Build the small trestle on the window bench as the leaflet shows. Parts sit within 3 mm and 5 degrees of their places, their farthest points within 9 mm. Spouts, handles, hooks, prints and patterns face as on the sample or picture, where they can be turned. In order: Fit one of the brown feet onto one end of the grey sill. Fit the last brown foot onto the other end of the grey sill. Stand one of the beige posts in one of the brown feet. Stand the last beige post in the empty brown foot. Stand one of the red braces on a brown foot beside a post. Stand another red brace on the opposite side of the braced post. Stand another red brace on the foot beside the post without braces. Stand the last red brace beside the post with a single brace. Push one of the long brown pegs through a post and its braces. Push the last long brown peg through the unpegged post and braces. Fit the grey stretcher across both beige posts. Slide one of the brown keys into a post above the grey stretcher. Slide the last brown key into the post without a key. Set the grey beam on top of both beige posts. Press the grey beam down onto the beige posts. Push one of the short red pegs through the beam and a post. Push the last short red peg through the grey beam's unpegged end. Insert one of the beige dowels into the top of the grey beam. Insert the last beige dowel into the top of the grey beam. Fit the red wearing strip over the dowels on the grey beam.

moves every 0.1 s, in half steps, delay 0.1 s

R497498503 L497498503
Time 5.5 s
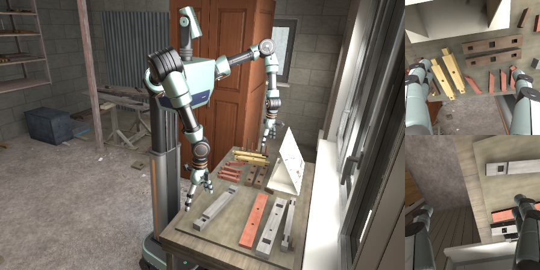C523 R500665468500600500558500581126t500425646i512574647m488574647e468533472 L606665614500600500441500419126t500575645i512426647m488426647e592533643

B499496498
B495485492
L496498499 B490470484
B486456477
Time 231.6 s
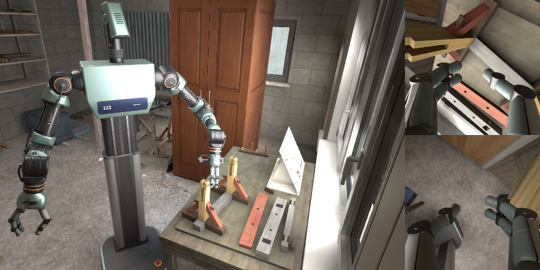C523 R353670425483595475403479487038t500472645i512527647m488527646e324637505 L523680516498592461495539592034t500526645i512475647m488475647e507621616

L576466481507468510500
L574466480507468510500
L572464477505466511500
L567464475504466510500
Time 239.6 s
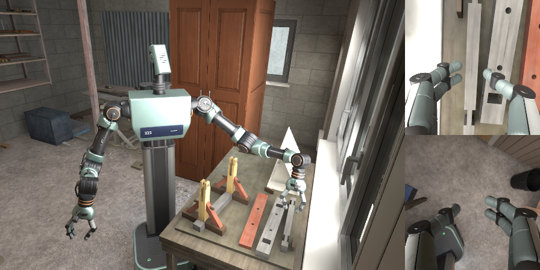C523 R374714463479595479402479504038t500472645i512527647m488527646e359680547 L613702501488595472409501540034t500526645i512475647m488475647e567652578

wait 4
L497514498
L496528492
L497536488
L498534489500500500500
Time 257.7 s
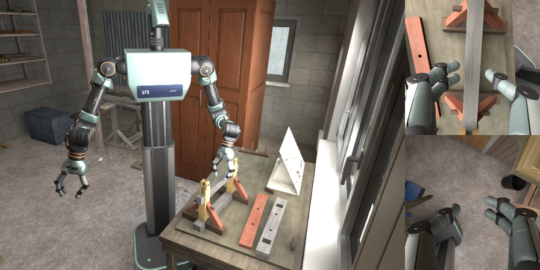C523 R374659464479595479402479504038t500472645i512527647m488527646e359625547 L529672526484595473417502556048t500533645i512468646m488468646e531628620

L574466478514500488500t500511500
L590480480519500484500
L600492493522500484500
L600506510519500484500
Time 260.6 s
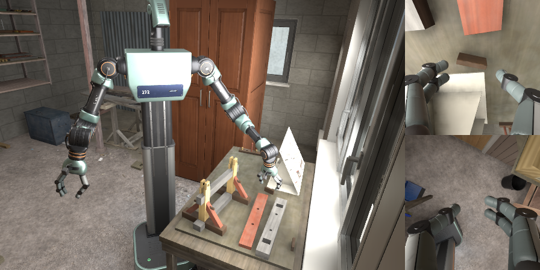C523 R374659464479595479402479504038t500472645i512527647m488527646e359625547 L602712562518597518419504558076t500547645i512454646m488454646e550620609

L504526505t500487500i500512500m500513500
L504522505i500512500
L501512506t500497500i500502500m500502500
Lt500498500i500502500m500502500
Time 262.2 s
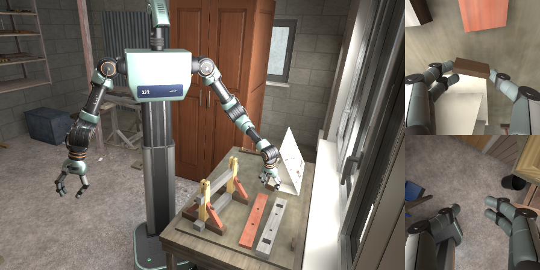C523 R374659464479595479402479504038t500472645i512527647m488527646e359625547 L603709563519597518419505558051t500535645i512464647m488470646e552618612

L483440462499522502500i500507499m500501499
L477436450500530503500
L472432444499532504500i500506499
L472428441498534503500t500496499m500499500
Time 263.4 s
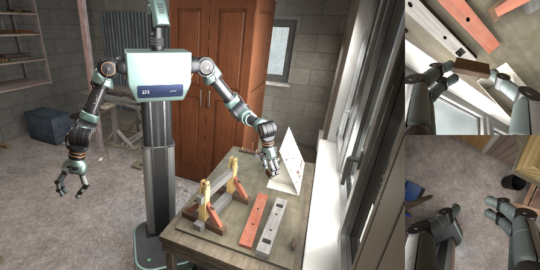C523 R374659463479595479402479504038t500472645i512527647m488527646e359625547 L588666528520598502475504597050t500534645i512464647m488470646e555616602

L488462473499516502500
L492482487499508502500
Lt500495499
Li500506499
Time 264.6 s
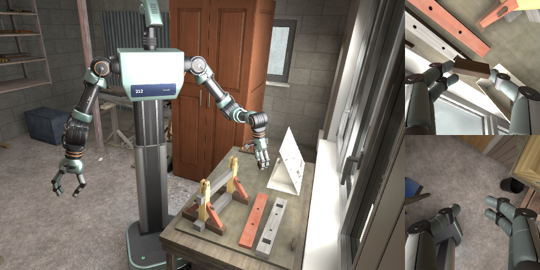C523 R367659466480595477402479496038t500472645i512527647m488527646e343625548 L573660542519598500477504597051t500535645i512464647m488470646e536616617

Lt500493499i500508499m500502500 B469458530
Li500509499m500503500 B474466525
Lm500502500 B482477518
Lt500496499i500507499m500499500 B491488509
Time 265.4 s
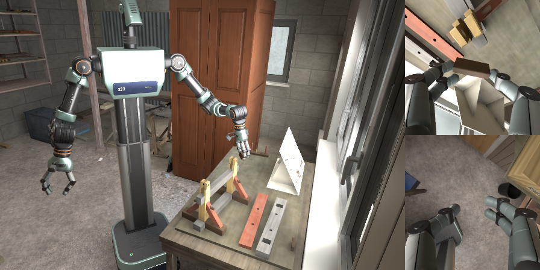C523 R360659467482595475403479488038t500472645i512527647m488527646e331625547 L559661559518598502469504595051t500535645i512464647m488470646e516616630

hold
hold
Lt500496499i500505499
hold
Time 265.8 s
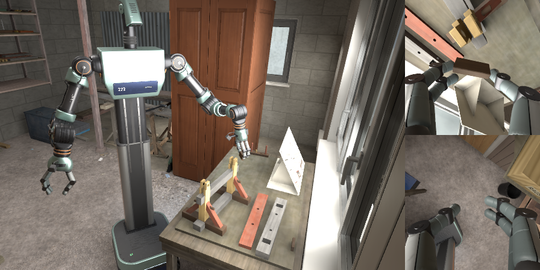C523 R359659467482595475403479488038t500472645i512527647m488527646e330625547 L558660560519598502469504595051t500535645i512464647m488469647e516616630

Li500506499m500501499
hold
L496488501500506500500t500495500
L490472498499514499500i500507499m500501500
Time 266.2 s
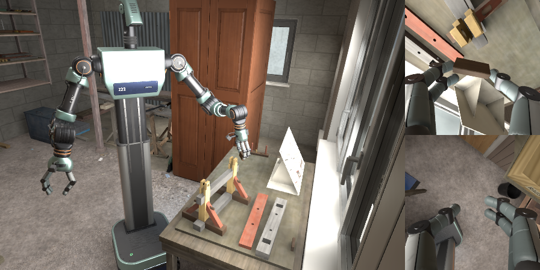C523 R359659467482595475403479488038t500472645i512527647m488527646e330625547 L559660559519598502471504596050t500534645i512464647m488470646e516616630

L486462494499524499500
L483462491499530499500i500506499
L480466488499536499500t500497499i500505499m500499500
L479474487499538499500m500498500
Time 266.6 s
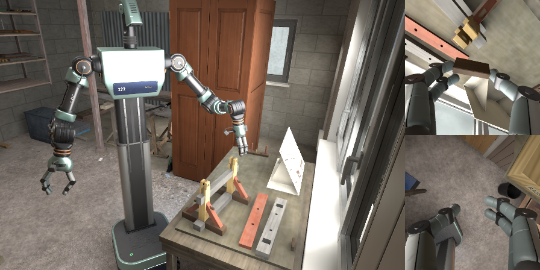C523 R359659467482595475403479488038t500472645i512527647m488527646e330625547 L555652557520598496492505600050t500534646i512464647m488471646e517614632

L479478490499538499500t500498500i500504500
L478480491499538499500i500505500
L476484490497538497500t500495499i500507499m500501500
L478488491499538496500t500494499m500502500
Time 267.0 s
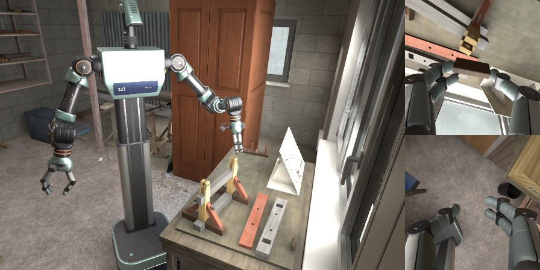C523 R359659467482595475403479488038t500472645i512527647m488527646e330625547 L551648554519598490520506598051t500535646i512464647m488470646e518614633

L479498492499534496500i500507499
L480508494499530496500t500495499i500506499
L486520497499520499500t500497499i500505499m500499500
L490530498500512500500i500505500
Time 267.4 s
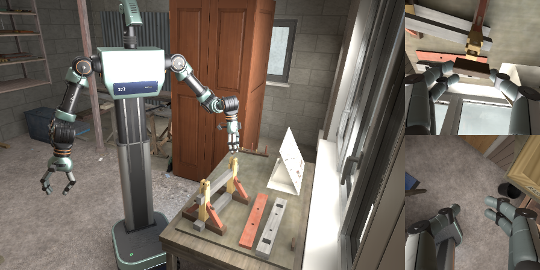C523 R359659467482595475403479488038t500472645i512527647m488527646e330625547 L547650552519597485541506591050t500534645i512464647m488471646e516616635

L496524501t500498500i500504500m500498501
Lt500497500i500506500
L499500501499500499500t500495499i500507499m500501500
hold
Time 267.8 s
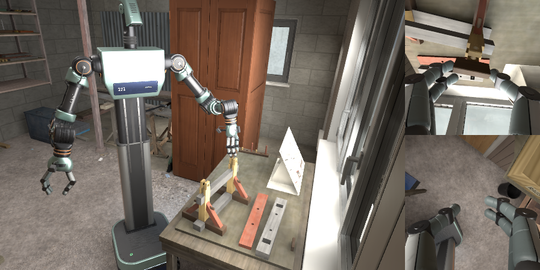C523 R359659467482595475403479488038t500472645i512527647m488527646e330625547 L547654552519597485543506590051t500535646i512464647m488469647e514617635

Lt500496499i500506499m500501499
L500502503i500505499
L500510503501500499500t500497500m500499500
L498514504i500506499
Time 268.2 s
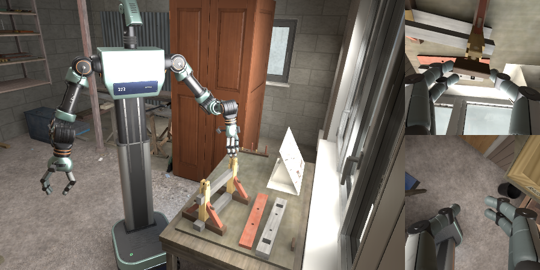C523 R359659467482595475403479488038t500472645i512527647m488527646e330625547 L547655552520597485543505590050t500534645i512464647m488470646e513618635

L497512503t500495499i500507499m500500501
L499510501m500501500
L500510503t500495499
L500506503i500506500
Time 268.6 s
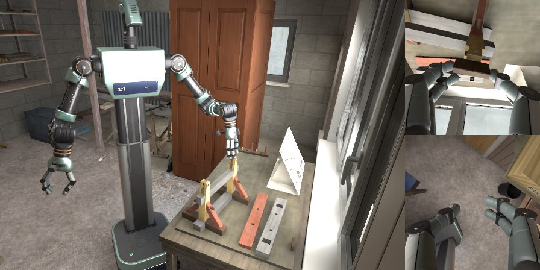C523 R359659467482595475403479488038t500472645i512527647m488527646e330625547 L547658552520597485543505590050t500534645i512464647m488471646e512619635

L499502501t500497500i500505500m500499500
hold
Li500505499
hold
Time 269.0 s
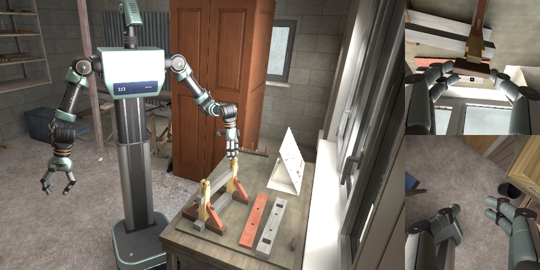C523 R359659467482595475403479488038t500472645i512527647m488527646e330625547 L547658552520597485543505590051t500535646i512464647m488470646e511619635

L499506501
L500518503500498500500
L500528503i500506499
L500528503
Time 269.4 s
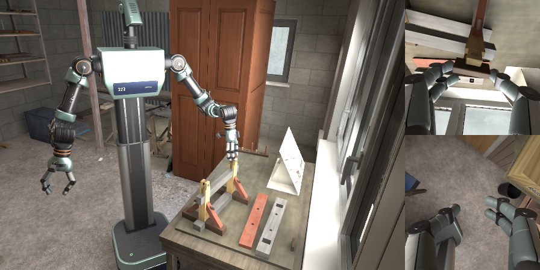C523 R359659467482595475403479488038t500472645i512527647m488527646e330625547 L547662552520597485542505590051t500535646i512464647m488470646e510620635

L497530503
L497530503
L500528503
L499522501
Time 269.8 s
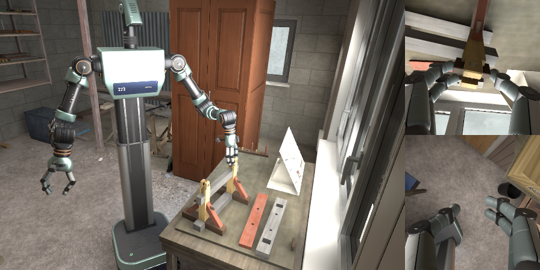C523 R359659467482595475403479488038t500472645i512527647m488527646e330625547 L547669552520597485542505590051t500535646i512464647m488470646e507622635

L499516501
L500512503
L500506503t500495499m500501500
L499502501
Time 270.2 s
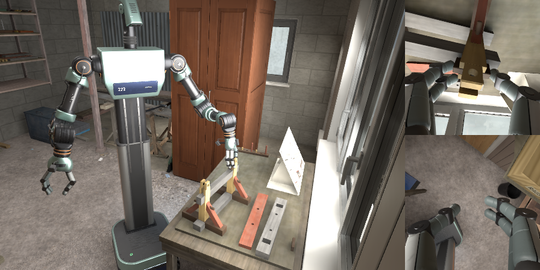C523 R359659467482595475403479488038t500472645i512527647m488527646e330625547 L547672552520597485543505590051t500535646i512464647m488469646e505623634

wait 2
Li500505500
Lt500498500i500502500
Lt500501500i500499500m500499500
Lt500502500i500499500m500498500
Lt500503500i500497500m500496500
L499494501t500504500i500496500m500495500
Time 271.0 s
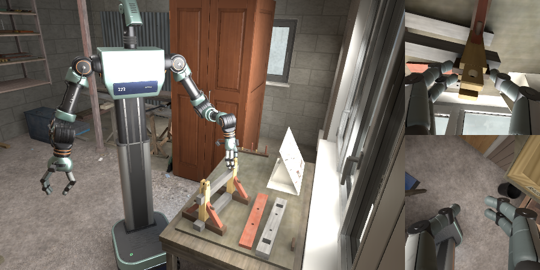C523 R359659467482595475403479488038t500472645i512527647m488527646e330625547 L547672552520597485543505590054t500536645i512462647m488468646e505623634

L494478506t500509500i500491500m500488500
L491458508t500508500i500494500
L488444511t500506500i500497500
L487438512
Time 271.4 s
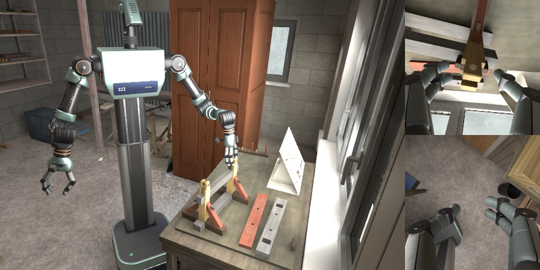C523 R359659467482595475403479488038t500472645i512527647m488527646e330625547 L545664553520597485543505590071t500544645i512455647m488457646e508621636

L488442511
L491454508
L493472504
hold
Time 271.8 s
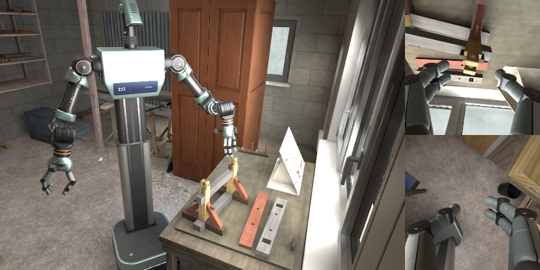C523 R359659467482595475403479488038t500472645i512527647m488527646e330625547 L543655555520597485542505590073t500545645i512455647m488456646e513617638

hold
hold
R493500481494498497500t500495500i500505500m500505500 L483496500501498501500
R488502459492494494500t500487500i500513500m500513500 L462492498503498503500
R482506432486492491500t500482500i500518500m500518500 L442488494503498503500
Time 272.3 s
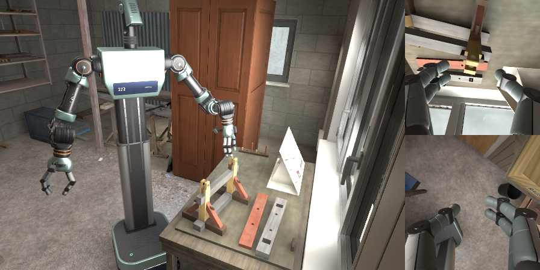C523 R358659464484595473403480488043t500469645i512529647m488530646e328624546 L541655555519597486542505591073t500545645i512455647m488456646e510620636

R477508415482490487500 L434486491504496504500
R475508405479488487500 L441488493504496504500
R477508409479488487500 L458492496
R483504427482490490500i500502500 L479496501501498501500
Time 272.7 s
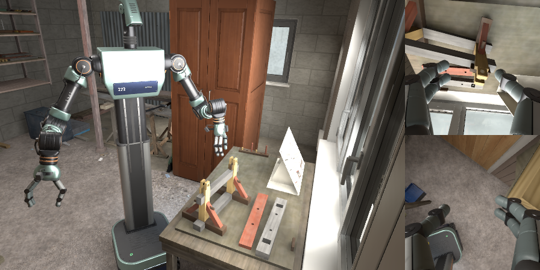C523 R354661445494592460403486482075t500453645i512545647m488545646e324619539 L528652553517598489540504592073t500545645i512455647m488456646e500626630

R488500453487492493500
R495498477493496496500
hold
hold
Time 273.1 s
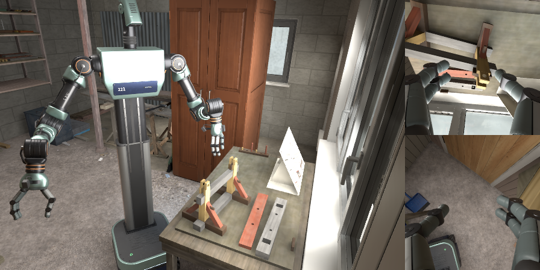C523 R352662436501589454403490479076t500453645i512546647m488546646e324617537 L527652553516598490539503592073t500545645i512455647m488456646e499627630

L499498501
hold
B501500504
B503500511
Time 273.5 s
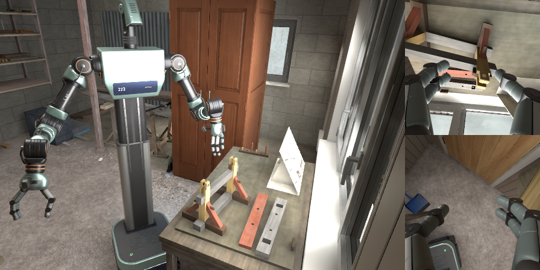C523 R352662436501589454403490479076t500453645i512546647m488546646e324617537 L527652553516598490539503592073t500545645i512455647m488456646e499627630

R501498501 B505501520
B508501529
B510501537
B512501544
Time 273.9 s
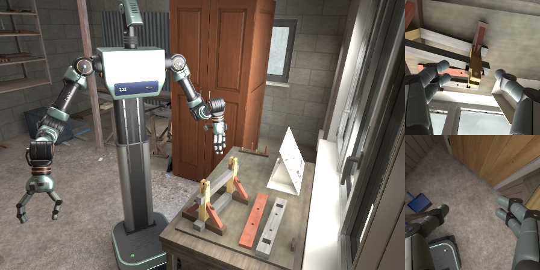C523 R366662430504589454405490472076t500453645i512546647m488546646e332617528 L532652559517598491532503595073t500545645i512455647m488456646e499627635

B514502551
B515502556
B516503562
B517503568
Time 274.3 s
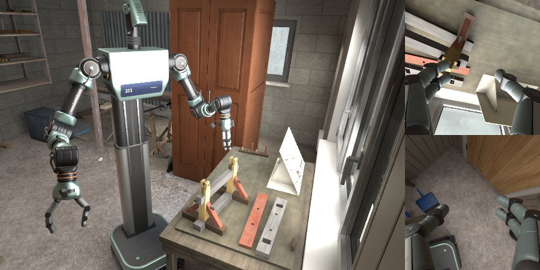C523 R399662422511589455410490457076t500453645i512546647m488546646e352617512 L543652575518598494517503598073t500545645i512455647m488456646e499627645

B519503574
B520503576
B522504580
B522504581
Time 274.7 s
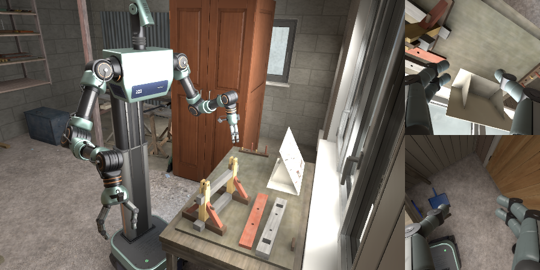C523 R447662419521589459422490438076t500453645i512546647m488546646e382618496 L553652600519598498495503600073t500545645i512455647m488456646e495627659

B522504584
B521504584
B521504582
B521503582
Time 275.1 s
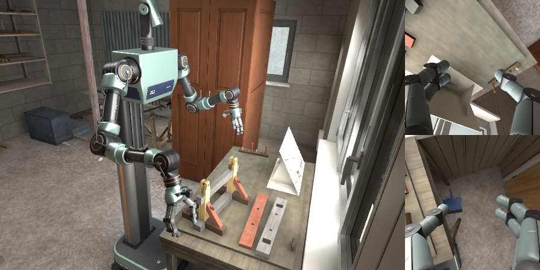C523 R501662429530589465440490421076t500453645i512546647m488546646e418617487 L559652631519598503470503595073t500545645i512455647m488456646e487627673

B521503581
B520503575
B520503573
B518503567
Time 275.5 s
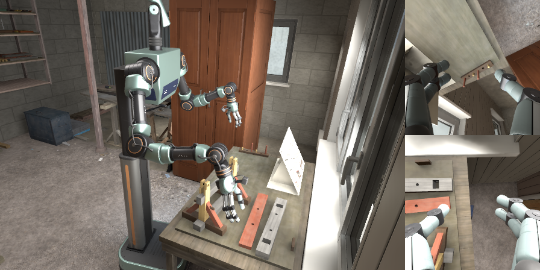C523 R548662450538589473460489409076t500453645i512546647m488546646e453617487 L556652660518598507448503586073t500545645i512455647m488456646e477627684

B516503563
B514503556
B513502550
B512501544
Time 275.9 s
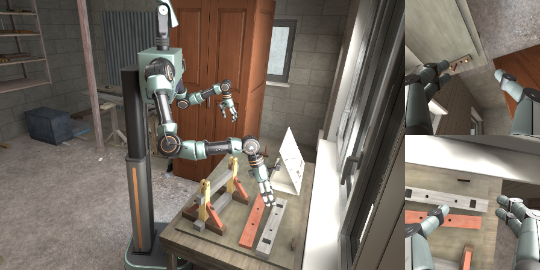C523 R580662474542589480477489403076t500453645i512546647m488546646e478617492 L550652682516598510434503575073t500545645i512455647m488456646e467627691

B509501535
B507501527
B505501520
B503500511
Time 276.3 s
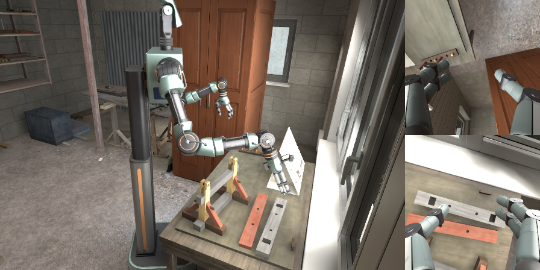C523 R595662489544589485487489401076t500453645i512546647m488546646e491617497 L544652693515598512426503568073t500545645i512455647m488456646e462627693

hold
hold
hold
hold
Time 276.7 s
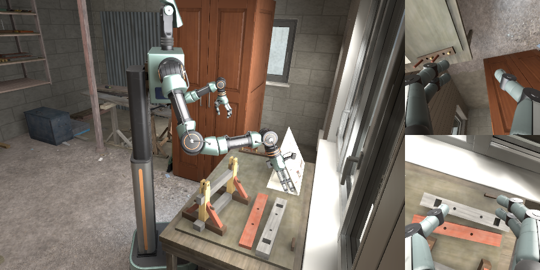C523 R597662491544589485488489401076t500453645i512546647m488546646e492617497 L543652694515598512426503567073t500545645i512455647m488456646e462627693

hold
hold
hold
hold
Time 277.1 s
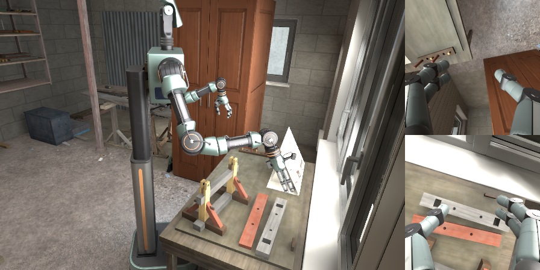C523 R597662491544589485488489401076t500453645i512546647m488546646e492617497 L544652694515598512426503567073t500545645i512455647m488456646e462627693

hold
R497500501 L497500501
R497510501e504512502 L497510501e503512499
R497526501e502528501 L497526501e503530499
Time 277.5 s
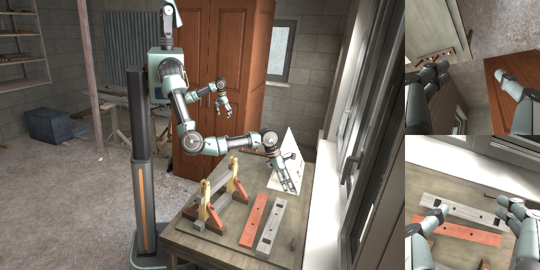C523 R597663491544589485488489401076t500453645i512546647m488546646e492618497 L544653694515598512426503567073t500545645i512455647m488456646e462628693

R497540501e502540501 L498542499e502542496
R500548500e502544505 L498550499e498546495
R498548499e502544505 L497548501e500544496
R497544501e503544504 L497544501e501542498
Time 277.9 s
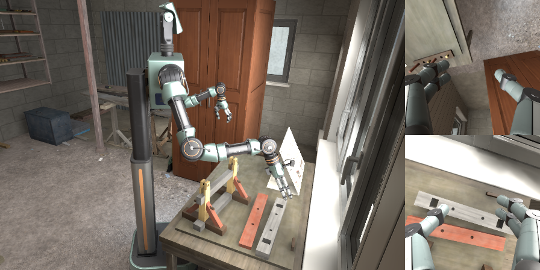C523 R597673491544589485488490401076t500453645i512546647m488546646e492628498 L544664694515598512426503567073t500545645i512455647m488456646e461637692

R497536501e502540501 L497538501e503540499
R497536501e502542501 L497538501e503542499
R497538501e502542501 L497540501e503542499
R497538501e504542502 L499538502e503542499
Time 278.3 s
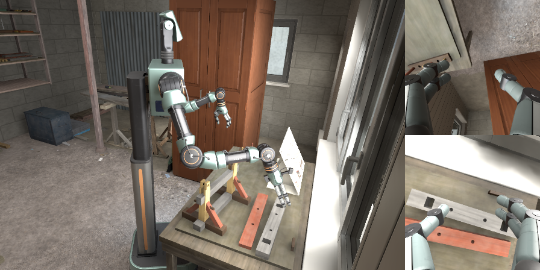C523 R597682491544589485488489401076t500453645i512546647m488546646e492637497 L543673694515598512426503567073t500545645i512455647m488456646e461646692

R498532499e503540499 L499532502e505540503
R498518499e504530497 L497518501e507530504
hold
R497496501
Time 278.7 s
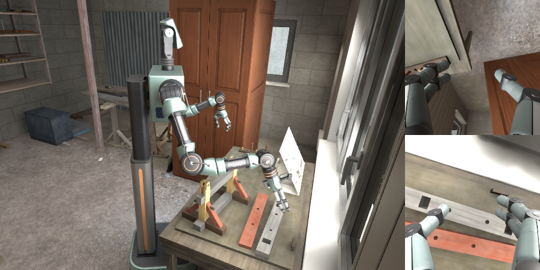C523 R597687491544589485488490401076t500453645i512546647m488546646e492643497 L544677694515598512426503567073t500545645i512455647m488456646e462652693

R497496501
hold
hold
R499510484501502498500
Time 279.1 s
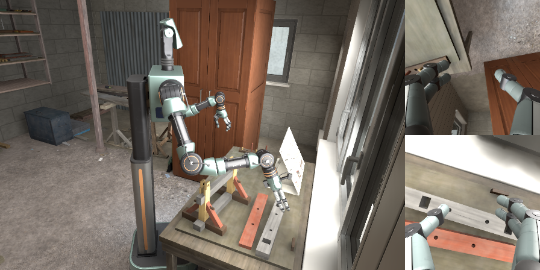C523 R597687491544589485488490401076t500453645i512546647m488546646e492643497 L543677694515598512426503567073t500545645i512455647m488456646e462652693

R500524464500506496500
R500540444498510495500 L498498499
R502550431499510493500
R500556426500510491500
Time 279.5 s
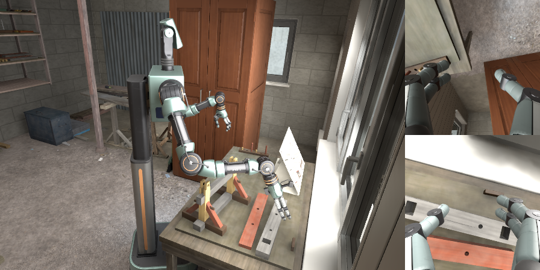C523 R598695479546587483482490402076t500453645i512546647m488546646e491641495 L544677694515598512426503567073t500545645i512455647m488456646e462652693

R501552428500512491500
R499542441501510494500
R500526462500506496500
R498512481
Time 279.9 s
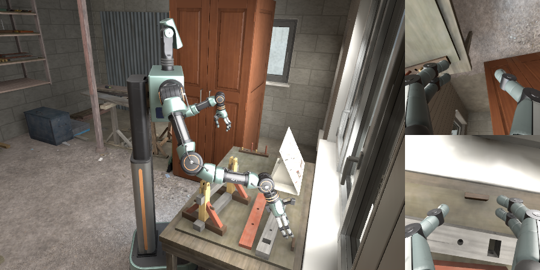C523 R598704467549585480475492403076t500453645i512546647m488546646e492640494 L544677694515598512426503567073t500545645i512455647m488456646e462652693

R498502495498502499500
hold
hold
hold
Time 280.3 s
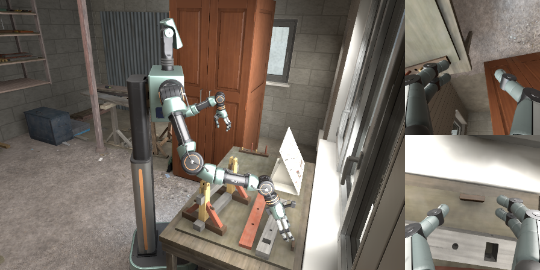C523 R598705466549585479474491404076t500453645i512546647m488546646e493640494 L544677694515598512426503567073t500545645i512455647m488456646e462652693

hold
R505512498
R514526494
R519532494
R521534495502500501500
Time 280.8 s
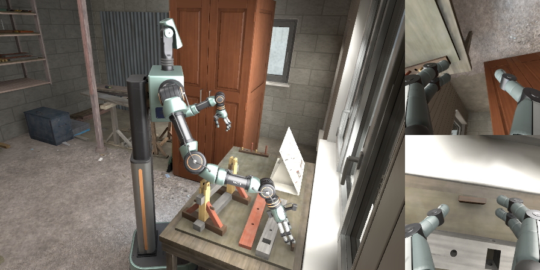C523 R601710465549585479474491404076t500453645i512546647m488546646e498640498 L544677694515598512426503567073t500545645i512455647m488456646e462652693

R516530495
R513524496t500505500i500496500m500495500
R510520494t500512500i500488500m500488500
R511518497t500512500i500488500m500488500
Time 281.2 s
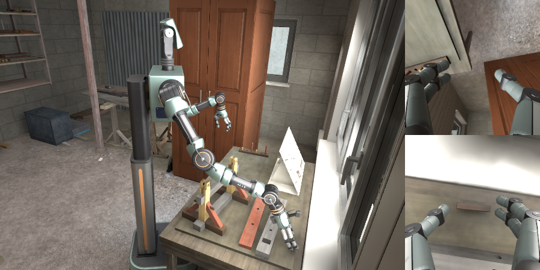C523 R605716463548585480474492404067t500458645i512542647m488541646e506638502 L544677694515598512426503567073t500545645i512455647m488456646e462652693

R505510498t500502500i500499500m500499500
Rt500505500i500496500m500496500
Rt500509499i500494499m500493499
Rt500510499i500492499m500492499
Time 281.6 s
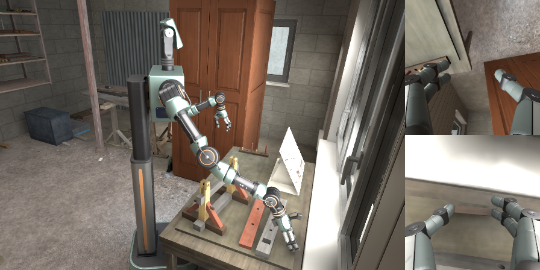C523 R606718463548585480474492404055t500464645i512536647m488536646e509637503 L544677694515598512426503567073t500545645i512455647m488456646e462652693

Rt500509499i500493499m500491499
Rm500489499
Rm500490499
Rt500505499i500501500m500491499
Rt500503499m500493499
